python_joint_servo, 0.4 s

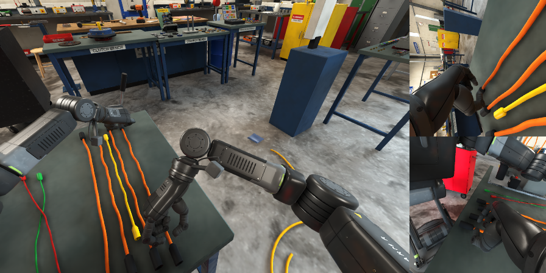R joints 76 8 -68 89 114 -89 -35, 318 79 22, -45 -12 -89, -51 85 15, 7, tips 18 31 107, 18 63 108, 6 43 74, -10 40 66, -22 39 60. L joints 82 43 -62 64 71 -50 -54, 740 345 21, 49 37 -79, -54 84 6, 8, tips 18 -31 107, 18 -64 108, 6 -43 75, -10 -40 66, -21 -39 59. Torso joints 175. Base. Head 0 30. Camera 174 2 445, 76 0 -64, 0 -100 0
right.servo_j([1.324, 0.148, -1.187, 1.555, 1.994, -1.559, -0.604])
right.gripper.move(0.007)
right.move_thumb(0.018, 0.031, 0.107)
right.move_index(0.018, 0.063, 0.108)
right.move_middle(0.006, 0.043, 0.074)
right.move_ring(-0.010, 0.040, 0.066)
right.move_little(-0.022, 0.039, 0.060)
left.servo_j([1.434, 0.746, -1.078, 1.119, 1.231, -0.875, -0.951])
left.gripper.move(0.008)
left.move_thumb(0.018, -0.031, 0.107)
left.move_index(0.018, -0.064, 0.108)
left.move_middle(0.006, -0.043, 0.075)
left.move_ring(-0.010, -0.040, 0.066)
left.move_little(-0.021, -0.039, 0.059)
torso.move(0.175)
base.move(0.000, 0.000, 0.000)
head.move(-0.002, 0.523)

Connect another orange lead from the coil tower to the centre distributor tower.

right.servo_j([1.300, 0.157, -1.224, 1.543, 1.977, -1.534, -0.647])
right.gripper.move(0.000)
right.move_thumb(0.018, 0.036, 0.107)
right.move_index(0.019, 0.056, 0.108)
right.move_ring(-0.010, 0.040, 0.067)
right.move_little(-0.021, 0.039, 0.060)
left.servo_j([1.398, 0.740, -1.079, 1.107, 1.224, -0.834, -0.958])
left.gripper.move(0.001)
left.move_thumb(0.018, -0.036, 0.107)
left.move_index(0.019, -0.056, 0.108)
left.move_middle(0.006, -0.044, 0.074)
head.move(-0.004, 0.525)
